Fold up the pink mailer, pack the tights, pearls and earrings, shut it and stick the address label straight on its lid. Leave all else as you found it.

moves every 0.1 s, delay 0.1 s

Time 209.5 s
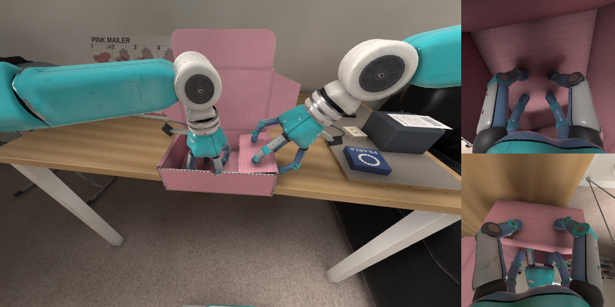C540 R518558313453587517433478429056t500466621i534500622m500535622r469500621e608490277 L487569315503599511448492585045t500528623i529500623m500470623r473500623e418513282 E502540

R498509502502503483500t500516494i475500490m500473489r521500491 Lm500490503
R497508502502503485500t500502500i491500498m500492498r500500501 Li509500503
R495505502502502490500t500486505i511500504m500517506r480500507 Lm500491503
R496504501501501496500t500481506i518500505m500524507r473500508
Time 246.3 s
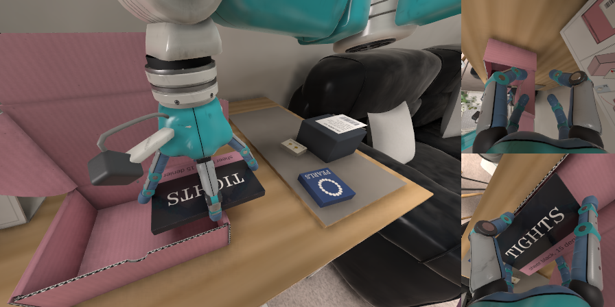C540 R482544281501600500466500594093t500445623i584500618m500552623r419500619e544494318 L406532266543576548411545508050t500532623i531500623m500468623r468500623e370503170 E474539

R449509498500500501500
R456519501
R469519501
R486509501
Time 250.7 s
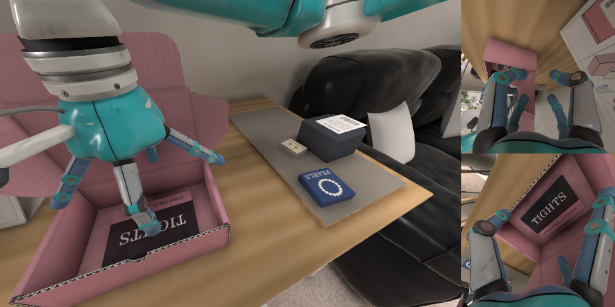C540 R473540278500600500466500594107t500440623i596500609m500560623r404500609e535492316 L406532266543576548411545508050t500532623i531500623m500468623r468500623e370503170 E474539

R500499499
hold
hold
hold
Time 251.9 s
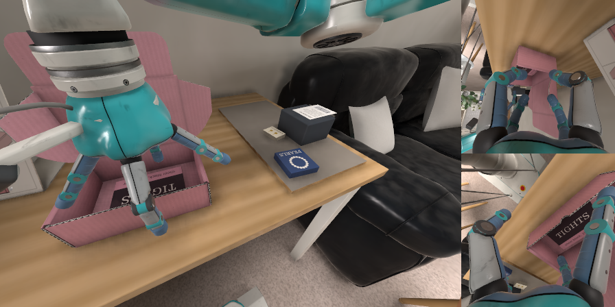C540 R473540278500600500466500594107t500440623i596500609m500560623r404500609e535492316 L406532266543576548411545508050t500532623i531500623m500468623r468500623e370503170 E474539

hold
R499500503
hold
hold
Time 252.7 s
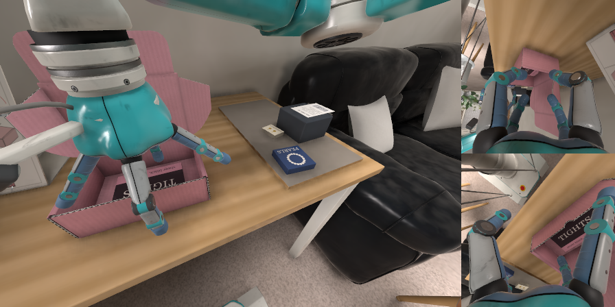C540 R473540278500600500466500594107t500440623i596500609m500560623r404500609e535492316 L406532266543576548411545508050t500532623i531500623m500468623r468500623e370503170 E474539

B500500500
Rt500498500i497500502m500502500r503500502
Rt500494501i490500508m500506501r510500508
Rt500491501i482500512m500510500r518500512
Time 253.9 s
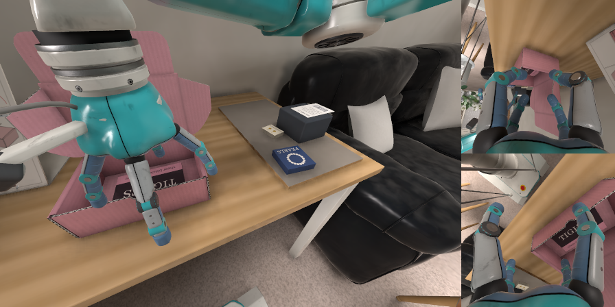C540 R477540280500600500466500594121t500433624i567500624m500567624r433500624e540492317 L406532266543576548411545508050t500532623i531500623m500468623r468500623e371503170 E474539

R549499526t500509499i489500499m500490499r511500499
R550499526500502500500t500506500i495500500m500496500r505500500
R549499526500502500500t500505500i495500500m500495500r504500500
R549500526500502500500t500497501i496500501m500496501r505500501
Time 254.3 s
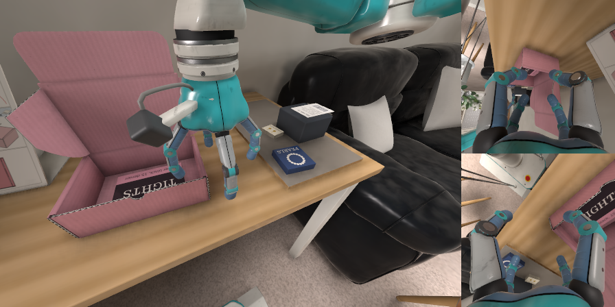C540 R498540292499600500468500595100t500444623i556500623m500557623r444500623e564491322 L406532266543576548411545508050t500532623i531500623m500468623r468500623e370503170 E474539

R549501527499502500500t500500501i487500500m500487500r513500500
R548503526499502499500t500502500i499500500m500499500r501500500
R547508526500503499500t500503499i498500500m500498500r501500500
R546514525t500503499i505500500m500505500r495500500
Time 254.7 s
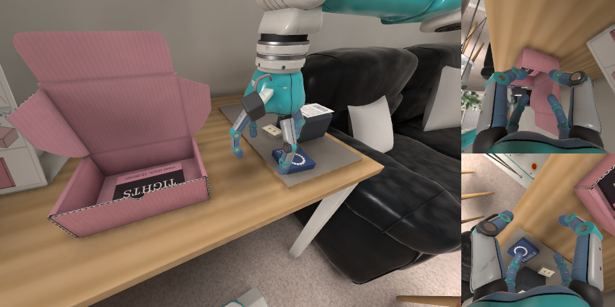C540 R519543304500600500471500596093t500445624i551500623m500551624r449500623e590486319 L406532266543576548411545508050t500532623i531500623m500468623r468500623e370503170 E474539

R544520524500502500500
R539522522r497500500
R524515513500501500500
R509505504
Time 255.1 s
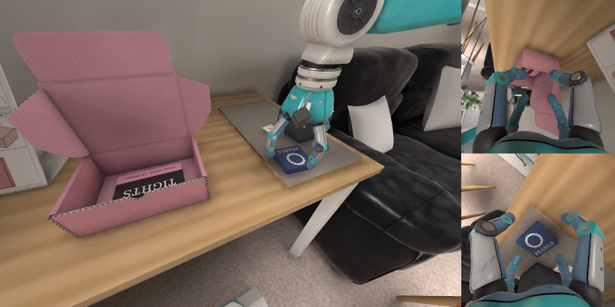C540 R534551312500600500473500596095t500446623i554500623m500554624r446500623e606483312 L406532266543576548411545508050t500532623i531500623m500468623r468500623e370503170 E474539

hold
hold
hold
hold
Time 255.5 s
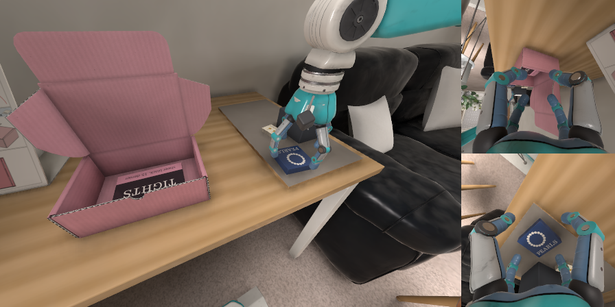C540 R535552313500600500473500596095t500446623i554500623m500554624r446500623e606483312 L406532266543576548411545508050t500532623i531500623m500468623r468500623e370503170 E474539

R506508512
R513518523
R514525523
R510527517
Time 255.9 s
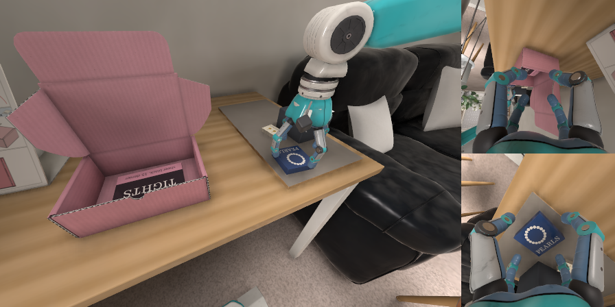C540 R539559320500600500473500596095t500446623i554500623m500554624r446500623e608485311 L406532266543576548411545508050t500532623i531500623m500468623r468500623e370503170 E474539

R505524509e499508499
R502519503
R500513501
R500508500
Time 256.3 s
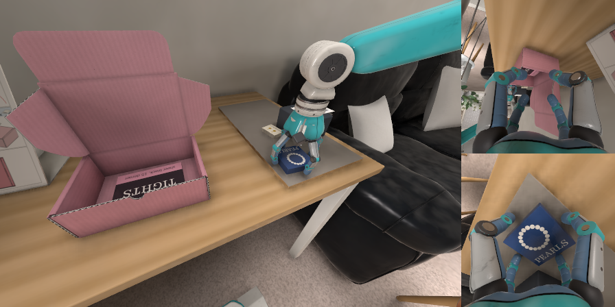C540 R540568322500600500473500596095t500446623i554500623m500554624r446500623e607488310 L406532266543576548411545508050t500532623i531500623m500468623r468500623e370503170 E474539

R501504499
R501503499500500500500
hold
Ri501500500
Rt500505500i496500500m500496500r504500500
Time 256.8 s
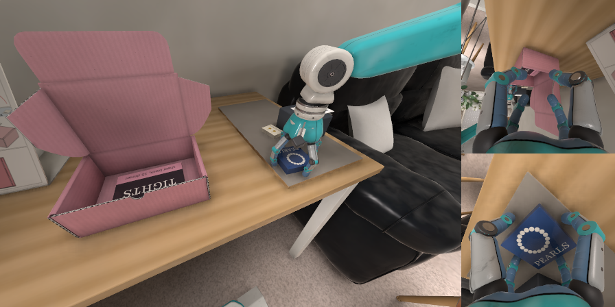C540 R540568323499600501473499596095t500446623i554500623m500554623r446500623e608488310 L406532266543576548411545508050t500532623i531500623m500468623r468500623e370503170 E474539

Rt500513500i487500500m500489500r511500500
Rt500511500r512500500
Rt500507500m500488500r512500500
Rt500492500i487500500m500488500r512500500
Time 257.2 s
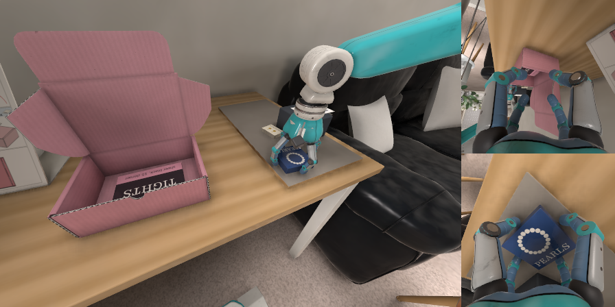C540 R540568323499600501473499596079t500456623i549500623m500548623r453500623e607488310 L406532266543576548411545508050t500532623i531500623m500468623r468500623e370503170 E474539

Rt500495500i495500500m500496500r503500500
Rt500502500i488500499m500489499r510500499
Rt500512499i480500497m500481497r518500497
Rt500512499i478500497m500479497r520500497
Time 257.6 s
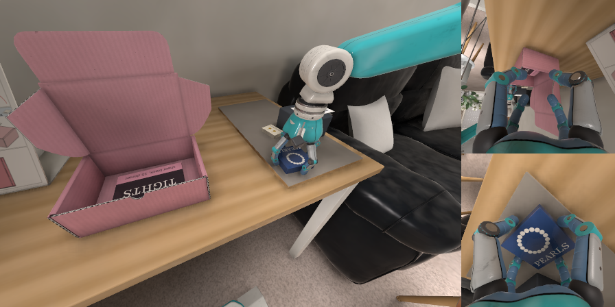C540 R540568323499600501473499596076t500455623i546500623m500545623r456500623e607488310 L406532266543576548411545508050t500532623i531500623m500468623r468500623e370503170 E474539

Rr519500497
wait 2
R502499499
R502485499
R501467499
R500456499
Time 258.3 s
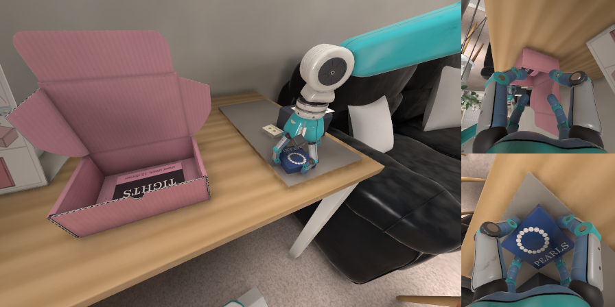C540 R540564322500600500473500596075t500455623i545500623m500544623r457500623e608485310 L406532266543576548411545508050t500532623i531500623m500468623r468500623e370503170 E474539

R500455498
R500456499
R500460499
R500474499
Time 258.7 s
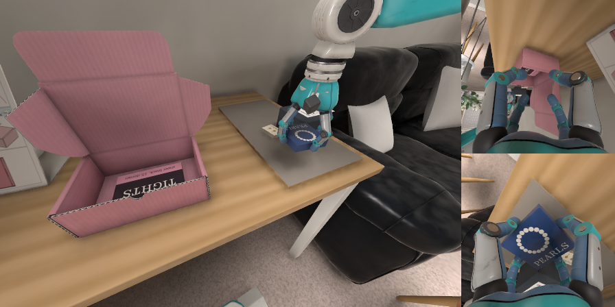C540 R540545322500600500473500596075t500455623i545500623m500544623r457500623e611475310 L406532266543576548411545508050t500532623i531500623m500468623r468500623e370503170 E474539

R500490499
hold
hold
hold
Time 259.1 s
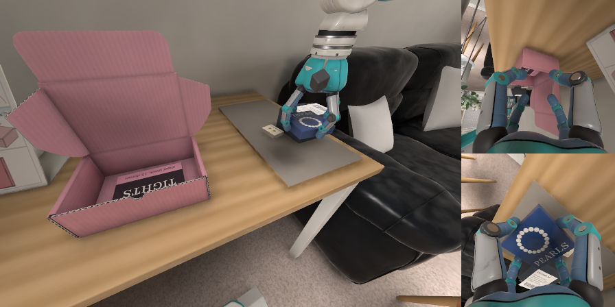C540 R540541322500600500473500596075t500455623i545500623m500544623r457500623e611474310 L406532266543576548411545508050t500532623i531500623m500468623r468500623e370503170 E474539

hold
hold
hold
R479500492
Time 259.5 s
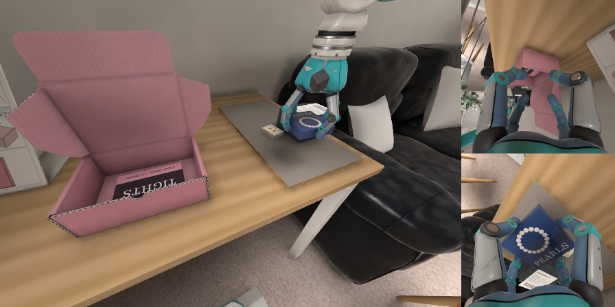C540 R540541322500600500473500596075t500455623i545500623m500544623r457500623e611474311 L406532266543576548411545508050t500532623i531500623m500468623r468500623e370503170 E474539

R457500486500499500500
R447500484e452519523
R448500484501498500500
R449499483501498500500
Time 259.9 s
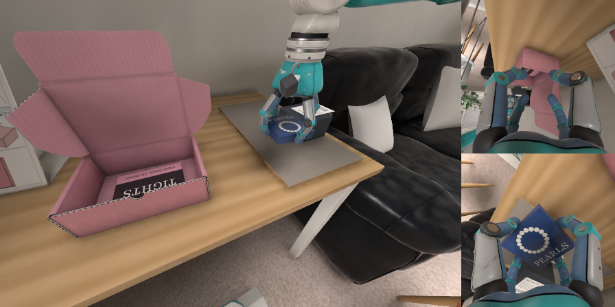C540 R523542317500600500472500596075t500455623i545500623m500544623r457500623e592482319 L406532266543576548411545508050t500532623i531500623m500468623r468500623e371503170 E474539

R448500483500498500500
R447501484500498500500
R447502485501498500500
R449502486501498500500
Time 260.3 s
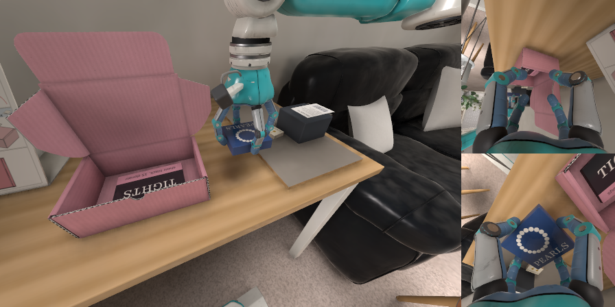C540 R500543310500600500469500595075t500455623i545500623m500544623r457500623e568488323 L406532266543576548411545508050t500532623i531500623m500468623r468500623e370503170 E474539

R448503486500498501500
R447504489500498501500e447502493
R447505492
R449508495
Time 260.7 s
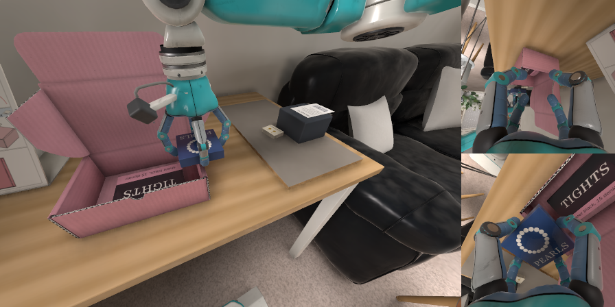C540 R477545304500600500467500594075t500455623i545500623m500544623r457500623e545490320 L406532266543576548411545508050t500532623i531500623m500468623r468500623e370503170 E474539

R454515498
R470531501
R487543502
R498537501
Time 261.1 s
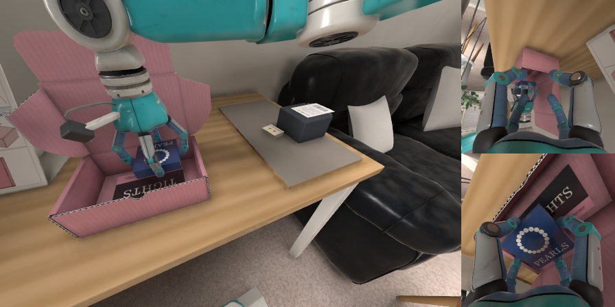C540 R461556304501600499467501594075t500455623i545500623m500544623r457500623e532495313 L406532266543576548411545508050t500532623i531500623m500468623r468500623e371503170 E474539

R501524500501500501500
R501512500
R501508500
hold
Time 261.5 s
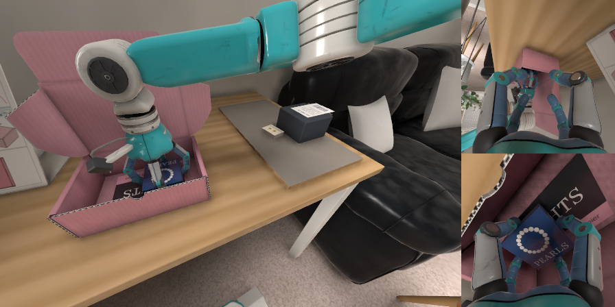C540 R460566304500600500467500594075t500455623i545500623m500544623r457500623e532499311 L406532266543576548411545508050t500532623i531500623m500468623r468500623e370503170 E474539

hold
R500498499
hold
Rt500507499i485500498m499486498r514500498
